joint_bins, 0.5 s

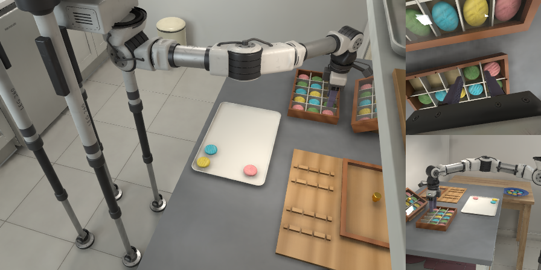R joints 10 97 -99 59 -80 85 48, 865 219 48, 1 0 -100, 1 -100 0, 49. Torso joints 637. Base. Camera 738 -783 758, -24 68 -69, 95 31 -2

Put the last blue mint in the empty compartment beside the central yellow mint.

191 139 136 224 128 122 140 113 128 128 128 128
